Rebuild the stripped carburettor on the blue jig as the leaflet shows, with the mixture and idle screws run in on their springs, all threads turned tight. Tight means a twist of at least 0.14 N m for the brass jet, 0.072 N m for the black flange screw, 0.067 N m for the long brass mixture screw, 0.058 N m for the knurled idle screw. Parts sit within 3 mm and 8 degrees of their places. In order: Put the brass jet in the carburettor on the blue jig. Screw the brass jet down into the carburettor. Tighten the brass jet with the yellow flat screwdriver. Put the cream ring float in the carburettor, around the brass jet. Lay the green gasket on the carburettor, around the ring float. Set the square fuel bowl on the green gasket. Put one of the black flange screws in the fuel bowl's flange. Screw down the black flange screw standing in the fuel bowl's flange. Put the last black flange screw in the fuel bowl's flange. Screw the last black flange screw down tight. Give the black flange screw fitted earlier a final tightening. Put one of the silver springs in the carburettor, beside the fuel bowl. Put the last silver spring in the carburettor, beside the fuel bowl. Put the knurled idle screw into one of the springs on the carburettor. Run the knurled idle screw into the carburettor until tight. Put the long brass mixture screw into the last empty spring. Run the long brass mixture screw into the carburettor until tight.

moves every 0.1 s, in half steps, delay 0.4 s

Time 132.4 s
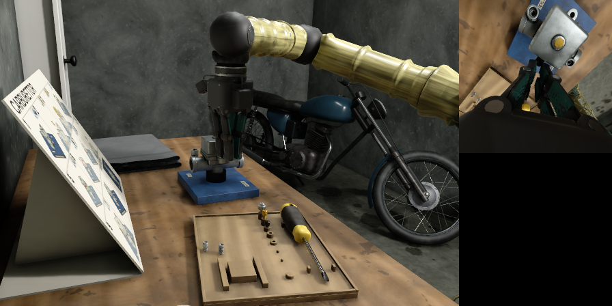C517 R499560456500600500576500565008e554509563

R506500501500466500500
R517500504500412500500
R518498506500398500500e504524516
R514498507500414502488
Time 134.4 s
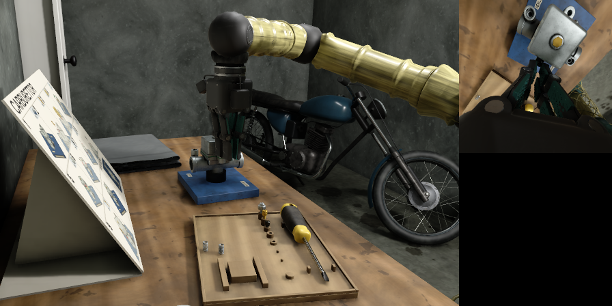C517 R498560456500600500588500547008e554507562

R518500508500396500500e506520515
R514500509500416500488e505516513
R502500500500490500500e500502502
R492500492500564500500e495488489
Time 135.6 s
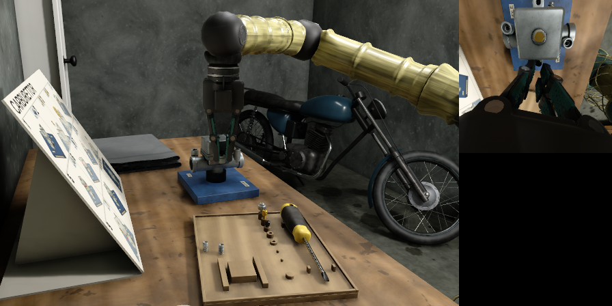C517 R496560455501600500600499503013e553505561

R490498492500566500500e495488489
R483498490500600498500e494480485
R480498494500606498505e497480486
R485498497500580500504e498484490
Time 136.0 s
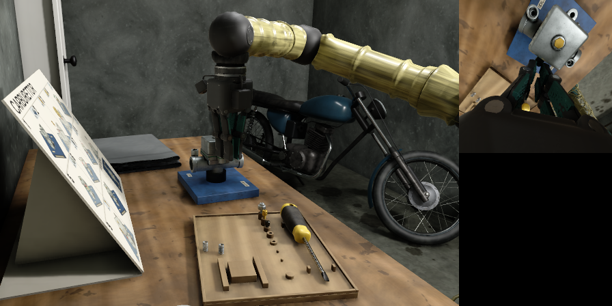C517 R499560456500600500576500565008e554509563

R493498498500538502500
hold
hold
R500500500500500500500
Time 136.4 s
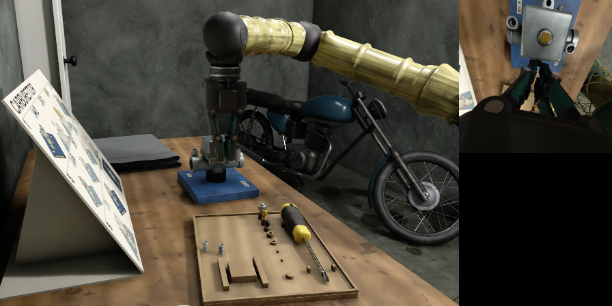C517 R496560455501600500598499519008e553506561

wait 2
R502500500500492500500
R510500500500456500500
R517500502500416500500
R520500506500398500500e503522514
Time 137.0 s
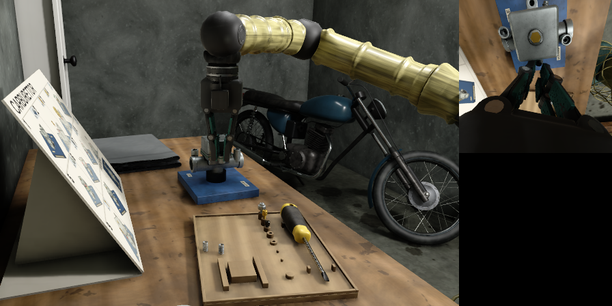C517 R495560455500600500600500492012e553505560

R518500508500396502500e504526516
R510500506500442500488
R497500497500526500500
R485498489500584500500
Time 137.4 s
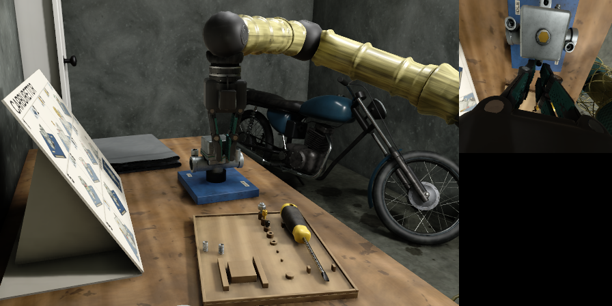C517 R497560455500600500597500524012e554506561

R482498492500604500500e494482485
R482498494500592500504e495488489
R498498499500518500500
R513498501500438500500
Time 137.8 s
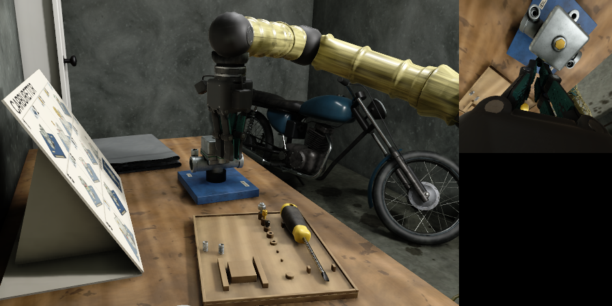C517 R499560456500600500583500556008e554508563

R520500506500402500500e503520512
R518500508500396502500e506522517
R510500506500442500488e505512511
R497500497500524500500e497498495
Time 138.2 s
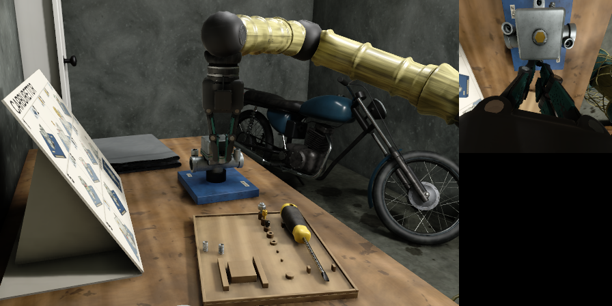C517 R496560455500600500600500508012e554505561

R487500491500584498500
R482500492500604498500
R482500494500594500504e498484490
R498500499500520502500e500500500
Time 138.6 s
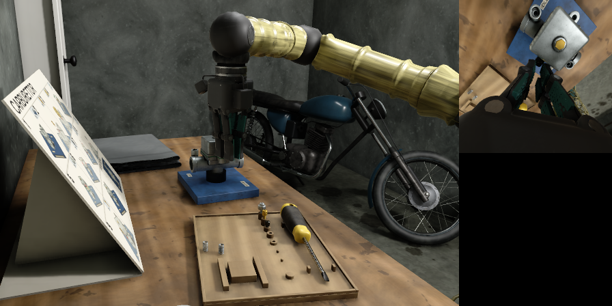C517 R499560456500600500576500564009e554509563

R513500501500438502500
R519500504500402500500e503518512
R518498508500396500500e503524514
R510500506500442500488
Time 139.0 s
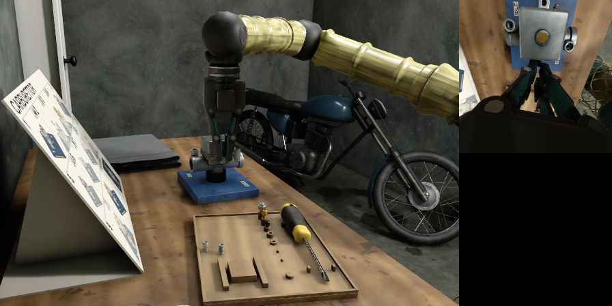C517 R496560455500600500600500504008e554505561

R497500497500526500500
R485500489500584500500
R482498492500604500500e494482485
R482498494500594500504
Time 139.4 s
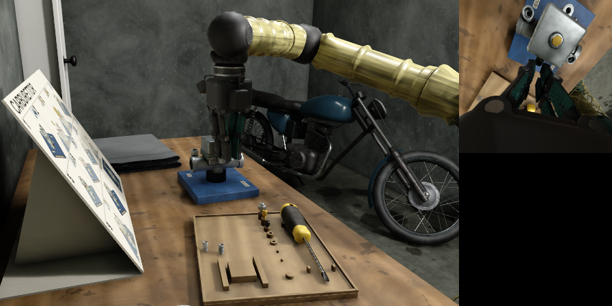C517 R499560456500600500580500560012e554509563

R498498499500520500500
R513500501500438500500
R520500506500400500500e503522514
R518500508500394502500e504526516
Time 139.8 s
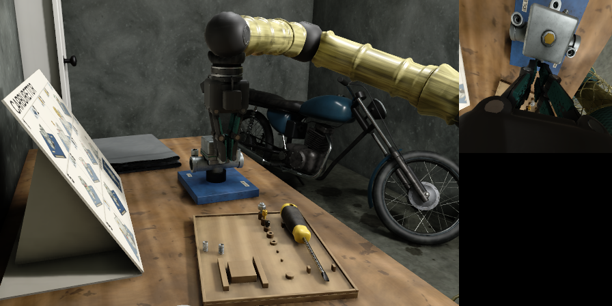C517 R497560455500600500595500530008e554506561

R510500506500444500488
R497500497500526500500
R485500489500584500500
R482500492500606500500e494482485
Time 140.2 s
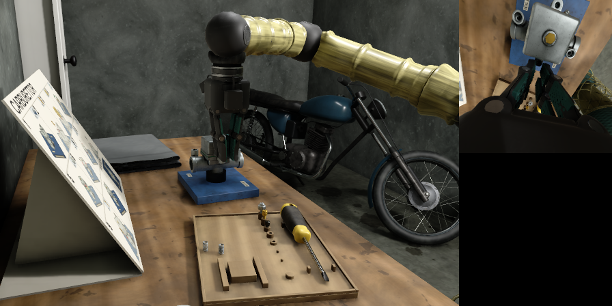C517 R498560455500600500590500543012e554507562

R482498494500592500504
R498498499500518500500
R513498501500438500500
R520500506500402500500e504524516
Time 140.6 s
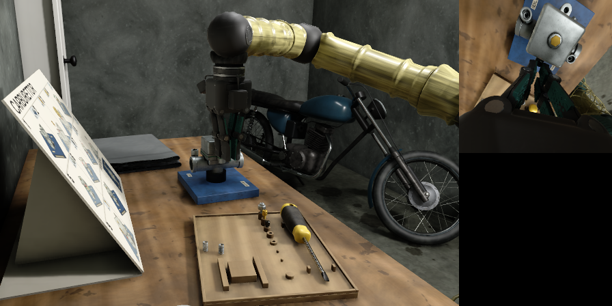C517 R498560455500600500592500539008e554507562

R518500508500396500500e504526518
R510500506500442500488
R495500497500526500500
R487500491500584500500
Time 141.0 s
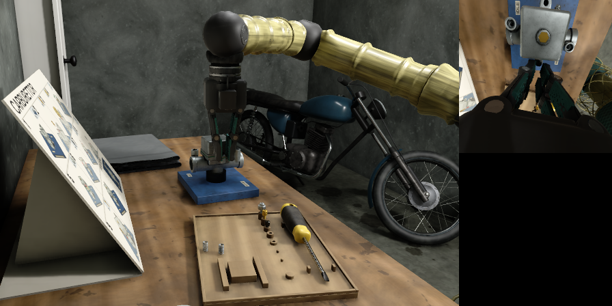C517 R497560455500600500597499525012e554506561

R482500492500604500500e495484487
R482500494500592500504e495490489
R498500499500518500500
R513500501500438500500
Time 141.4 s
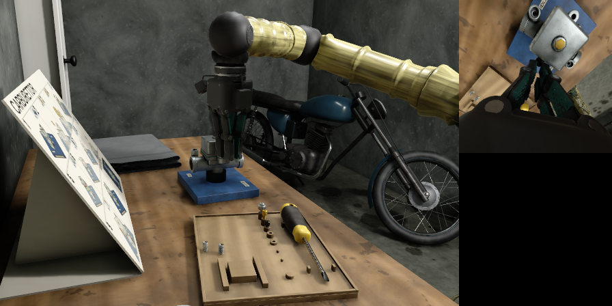C517 R499560456500600500583500556008e554508563

R520500506500402500500e503520514
R518500508500396502500e504524516
R510500506500444500488
R497498497500526500500
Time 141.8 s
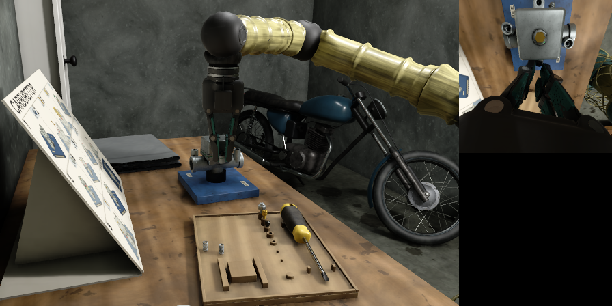C517 R496560455500600500600500508012e553506561

R485498489500584500500
R482498492500604500500e494482485
R482498494498592500504
R498498499498518500500
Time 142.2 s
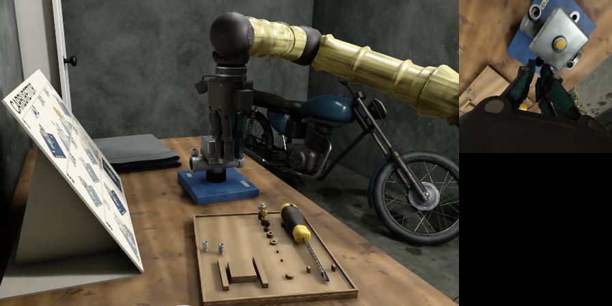C517 R499560456500600500577500564012e554509563

R513498501500438500500
R520500506502402501500e503520512
R518500508500396502500e503524514
R510500506500442500488
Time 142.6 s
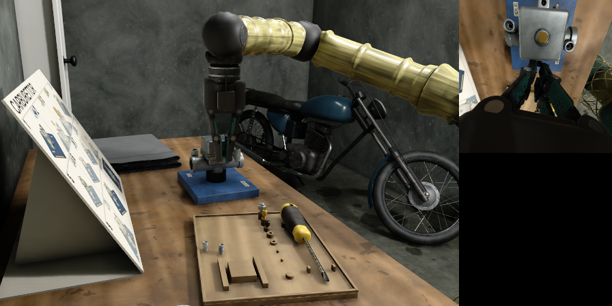C517 R496560455500600500599500511008e553506561

R497500497500524500500
R485500489500584500500e495484487
R481500490500606498500e495484487
R482500494500594498504e495484487
